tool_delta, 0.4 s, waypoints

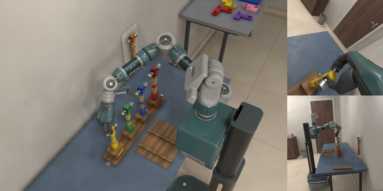R -201 1061 753, -2 100 -3, -16 -3 -99, 27, tips 16 25 124, 24 67 125, 5 68 125, -10 42 56, -22 42 51. Base. Camera 1304, -3 74 67, 100 4 0

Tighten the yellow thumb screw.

R500501501499504401509t499495500i500505500m501504500r500498505l501498507 B500500500
